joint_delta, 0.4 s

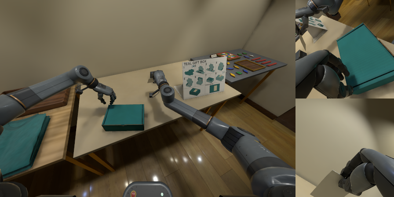R joints 41 36 -52 83 -47 -33 101, 740 -47 985, 80 17 -58, 56 14 82, 0, tips 17 39 123, 24 50 124, 6 51 124, -13 47 121. L joints 54 72 -59 79 -66 68 112, 565 258 913, -2 14 -99, -20 97 14, 22, tips 17 -28 124, 25 -66 124, 6 -66 124, -14 -66 121. Torso joints 623. Base. Head 0 45. Camera 131 0 1380, 71 0 -71, 0 -100 0

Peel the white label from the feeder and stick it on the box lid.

R457437450618480312418500t504518493i499489495m500495498r500500500 L500500500500500501500501t500500500i500500500m500500500r500500500 B500500500
